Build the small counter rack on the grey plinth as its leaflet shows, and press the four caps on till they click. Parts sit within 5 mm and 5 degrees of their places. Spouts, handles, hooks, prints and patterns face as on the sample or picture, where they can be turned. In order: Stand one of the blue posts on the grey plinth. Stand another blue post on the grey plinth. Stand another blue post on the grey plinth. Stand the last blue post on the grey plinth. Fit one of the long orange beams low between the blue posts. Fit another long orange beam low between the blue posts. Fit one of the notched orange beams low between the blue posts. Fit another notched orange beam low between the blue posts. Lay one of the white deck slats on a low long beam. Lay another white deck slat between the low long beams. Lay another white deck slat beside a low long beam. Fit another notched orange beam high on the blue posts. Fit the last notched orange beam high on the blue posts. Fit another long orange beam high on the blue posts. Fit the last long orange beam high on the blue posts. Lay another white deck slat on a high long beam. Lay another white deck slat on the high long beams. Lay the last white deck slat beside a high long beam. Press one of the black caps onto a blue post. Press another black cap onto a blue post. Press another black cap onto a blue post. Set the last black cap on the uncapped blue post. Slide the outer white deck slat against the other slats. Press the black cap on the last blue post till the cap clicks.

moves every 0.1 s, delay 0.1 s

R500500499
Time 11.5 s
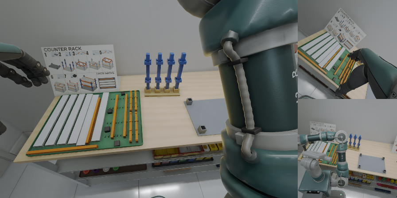C546 R443539287500600499473501596096t515488623i521606624m504606625r487607622l472604602e525493298 E485546

R500498498
R500494498e500494500
R499488498e500488500
R499482499e500482501
R500477499e500479500
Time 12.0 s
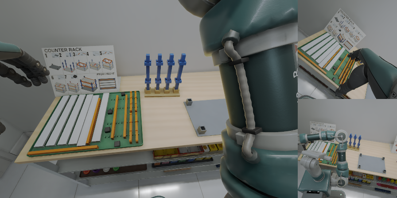C546 R443538287499600499473501596096t515488623i521606624m504606625r487607622l472604602e525491298 E485546

R500472499e501477499
R500474498e500478499
R500477498e500479500
R500481499e499480501
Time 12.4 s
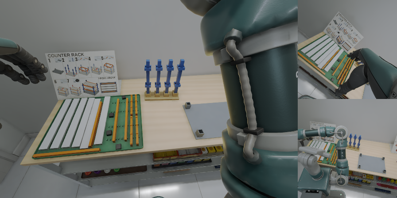C546 R443536287499600499473501596096t515488623i521606624m504606625r487607622l472604602e525491298 E485546

R500480499e500480501
R500480499e500480501
R500478498e500479500
R500479498e500479501
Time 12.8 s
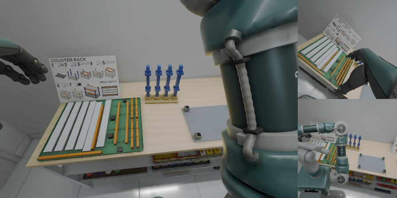C546 R443537287500600499473501596096t515488623i521606624m504606625r487607622l472604602e525491298 E485546

R499479498e499479501
R499479499e499479501
R499477499e500478500
R500478499e500478500
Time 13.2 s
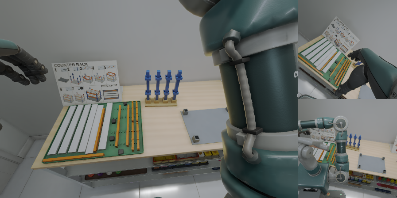C546 R443537287500600499473501596096t515488623i521606624m504606625r487607622l472604602e525491298 E485546

R500478498e500478500
R500478498e500479501
R500478498e500479501
R500480499e500479501
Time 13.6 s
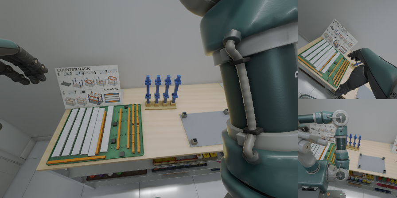C546 R443537287499600499473501596096t515488623i521606624m504606625r487607622l472604602e525491298 E485546

R500483499e500479502
R500489499e499484502
R499495498
hold
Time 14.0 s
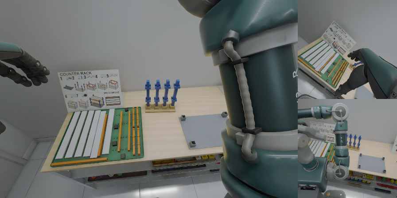C546 R443539287500600499473501596096t515488623i521606624m504606625r487607622l472604602e525493298 E485546

hold
hold
hold
B501500499
B507503492
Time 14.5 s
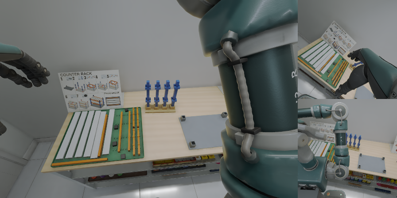C546 R443539287500600499473501596096t515488623i521606624m504606625r487607622l472604602e524493298 E485546

B518507480
B531511466
B539512458
B539513458
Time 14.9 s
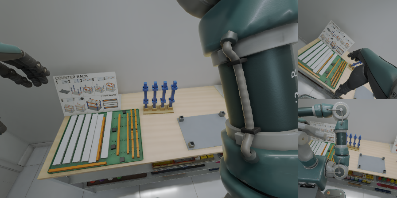C546 R442538288499600500473500596096t515488623i521606624m504606625r487607622l472604602e523493300 E485546

B533511465
B520507478
hold
hold
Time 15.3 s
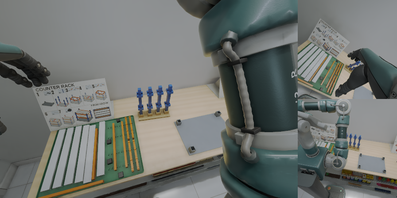C546 R443539286500600498473501596096t515488623i521606624m504606625r487607622l472604602e526492295 E485546

hold
hold
hold
hold
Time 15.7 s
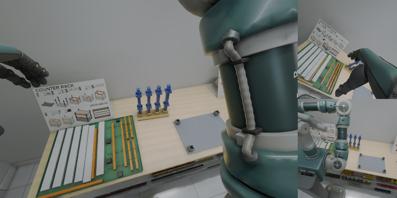C546 R443538287499600500473500596096t515488623i521606624m504606625r487607622l472604602e524493299 E485546

R499500500
hold
hold
hold
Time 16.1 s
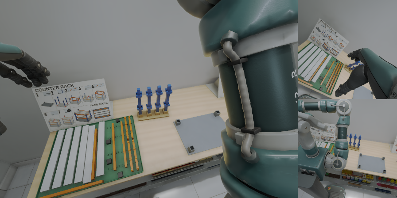C546 R443539287500600499473501596096t515488623i521606624m504606625r487607622l472604602e525493298 E485546

hold
hold
Ri501500500m501500500r500484501l500495502
Ri502500500r500456492l502471507
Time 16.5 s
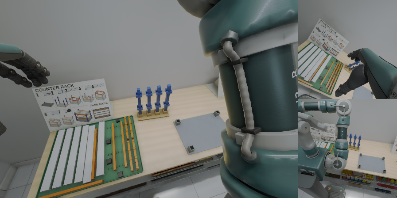C546 R443539287500600499473501596096t515488623i521606624m504606625r487607622l472604602e525493298 E485546

Ri502500500m502500500r502439465l506443491
Rr503455448l507443463
Rl504470455
Rl500494469
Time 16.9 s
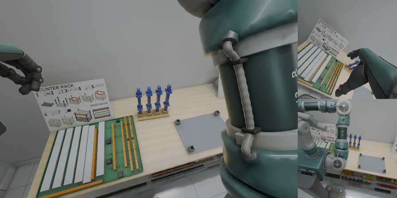C546 R443539287500600499473501596096t515488623i523606624m506606625r490540578l479539581e525493298 E485546

Rl500500491
R500500499t500501500i500495501m500498500r500500496l501500496
R503502502t500507501i500490501m500493500
R507505507t500511501i500486501m500488500
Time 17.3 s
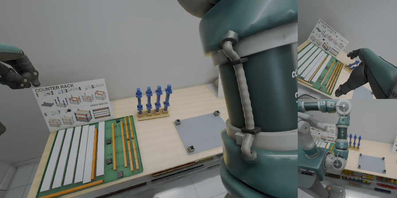C546 R443539287500600499473501596096t515489623i523602625m506605625r490540568l479538561e525493298 E485546

R515511516t500515501i501488500m500488500
R523517525500501500500t500512500i501489500m500488500
R530521533t500512500i500489500m500488500
R534523537t500511500i500496500m500488500
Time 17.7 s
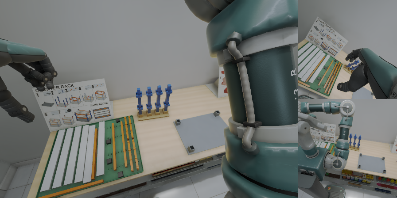C546 R448543294500600499473501596070t515504624i524587626m506591625r490540567l479539560e531495303 E485546

R535525538500501500500t500506500i500495500m500495500
R534525537t500504500m500495500
R533525537i500498500m500498500l500500499
R533524537501501500500t501512499i499494499m500493499r500500498l500500498e542522510
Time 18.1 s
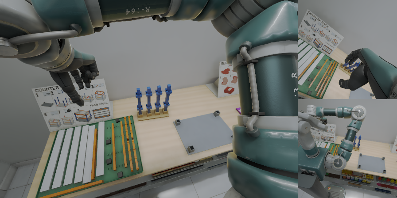C546 R462553309499600498474501597052t515513624i524580626m506581625r490540567l479539560e547504311 E485546

R533525537t499500500i500499500m500499500r500500499l500501500e542523507
R533525537t500498500l500500501e541525505
R534525537500501499500l500500501e539527503
R534524538i500501500e538527500
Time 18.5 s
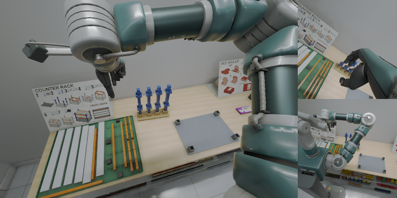C546 R476564325499600499475501597046t515517624i524577625m506577625r490540566l479539559e564514315 E485546

R533525538500501500500e536525497
R533525538501501500500e535527496
R533525537501502500500e532524494
R533525538e529524493
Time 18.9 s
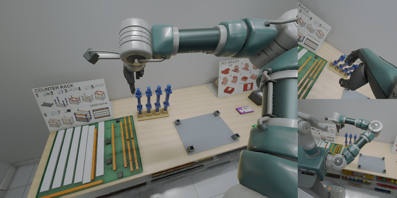C546 R489574341499600499476501597048t515515624i524578626m506578625r490540566l479539560e578524314 E485546

R533524538
R534524538
R534525537500501500500
R533525537
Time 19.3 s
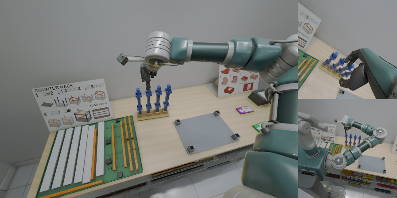C546 R505586359499600499478501597048t515515624i524578626m506578625r490540566l479539560e591536311 E485546

R533525537501501500500
R533524537501501500500
R533524537
R533524538500501500500e505510498
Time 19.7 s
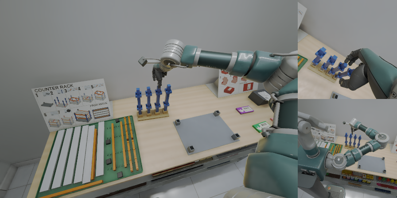C546 R519596375499600499479501598048t515515624i524578626m506578625r490540566l479539560e595542309 E485546

R531524536
R528521532501501500500
R521516523501501500500
R513509515
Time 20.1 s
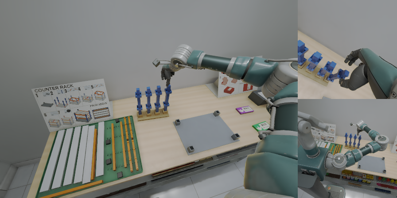C546 R530605389499600498480501598048t515515624i524578626m506578625r490540566l479539560e595545309 E485546

R506504506
R501501501
hold
hold
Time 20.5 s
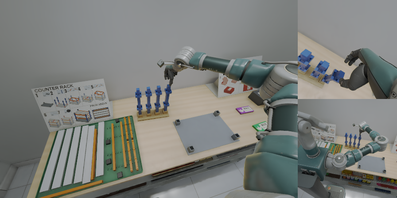C546 R534608393499600499481501598048t515515624i524578626m506578625r490540566l479539560e595547310 E485546

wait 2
R498498497
hold
R498498497
hold
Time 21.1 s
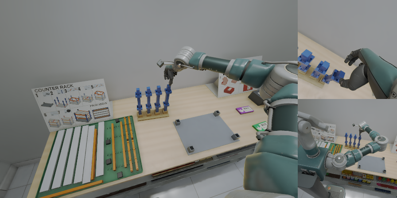C546 R534608393499600499480501598048t515515624i524578626m506578625r490540566l479539560e595547309 E485546

hold
R501503498
R502507497
R503511496
R503513496
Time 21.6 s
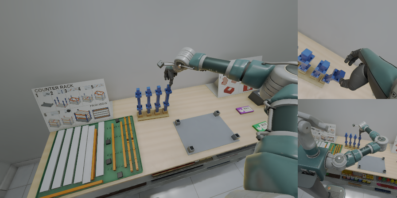C546 R534610392499600499480501598048t515515624i524578626m506578625r490540566l479539560e596548309 E485546

R502519497
R500524498
R499527499
R499526499
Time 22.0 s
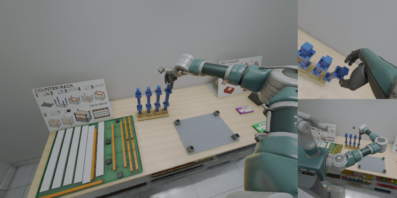C546 R535617392499600499480501598048t515515624i524578626m506578625r490540566l479539560e596550309 E485546

R499520498501500499500
R499513498
R499506498
hold
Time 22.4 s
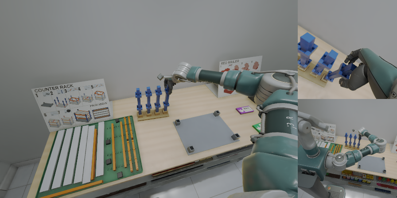C546 R535626392500600500480500598048t515515624i524578626m506578625r490540566l479539560e595553310 E485546

hold
Rt500503500i500497500m500497500
Rt500505500i500495500m500495500
Rt500505500i500495500m500495500
Rt500504500i500494500m500495500
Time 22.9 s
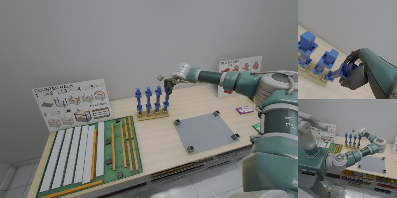C546 R535626392500600500481500598040t515519624i524574626m506574625r490540566l479539560e595554310 E485546

Rt500504500i500494500m500495500
Rt499500500i500494500m500495500
Rt500506499i500497499m500497499
Rt502523494i499491497m500492496r500501498l500500498
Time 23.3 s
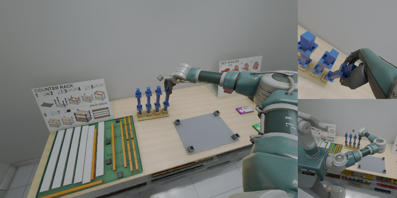C546 R535626392500600500481500598036t515519625i524569626m506570626r490540566l479539560e595554310 E485546

Rt504537488i498485495m500486494r500500497l501500497
Rt504539485i498482494m499483493r500500497
R499498498i497480494m499481493r500500497l501501497
R499496498r500500497
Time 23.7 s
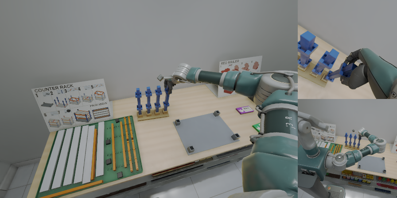C546 R535626392500600500481500598032t515523624i524570625m506570625r490540563l479539557e595554310 E485546

R499492498r500500497l500500498
R499485498r500500497l500500498
R499478498e501491499
R499473498i498479493r500501498l500501498e501489499
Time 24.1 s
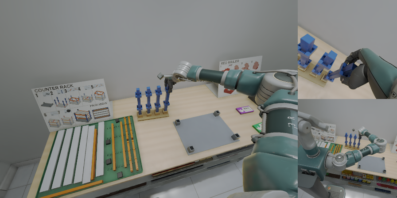C546 R535621392500600500481500598032t515523624i523570625m506570625r491540559l479540554e596552309 E485546

R499473498e501488498
R499482498e501494499
Rr499501499l500501499
hold
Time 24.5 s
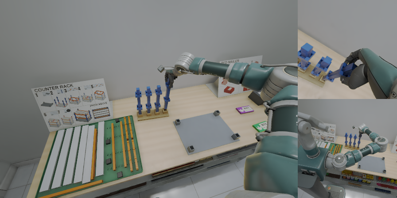C546 R535614392500600500481500598032t515523624i523570625m506570625r491541557l479541552e596549309 E485546

hold
R504499499500502500500r500501499l500500499
R510499498500505500500
R521498497500510500500
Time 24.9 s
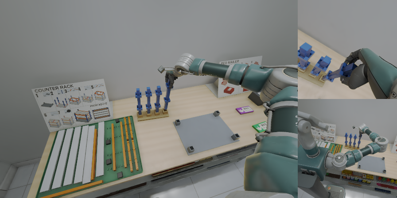C546 R537615392500600500484500599032t515523624i523570625m506570625r490542556l478542551e597549308 E485546

R530499497500513500500
R539499497500517500500
R543499496500519500500
R544498496500519500500
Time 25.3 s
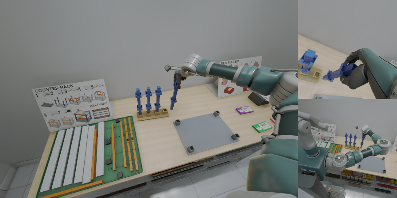C546 R552615391500600499506501600032t515523624i523570625m506570625r490542556l478541551e602550303 E485546

R544498497500519499500
R544499497500520499500
R544499497500520499500
R545499496500519500500
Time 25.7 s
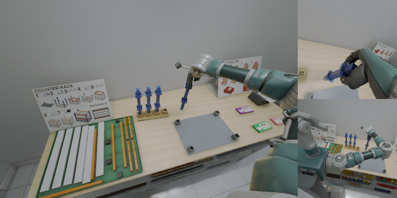C546 R570615391500600499533501594032t515523624i523570625m506570625r490542556l478541551e607551299 E485546

R544499496500519500500
R544499496500519500500e506500492
R544499496500519499500e504497494
R544498496500520499500
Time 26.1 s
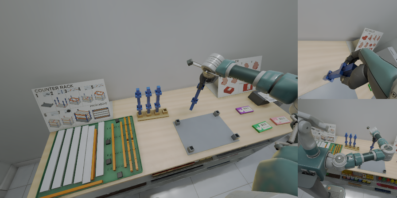C546 R589614390500600499557501582032t515523624i523570625m506570625r490542556l478541551e610550295 E485546

R544498496500520499500
R544499497500519500500
R544499497500519500500
R544499496500520500500
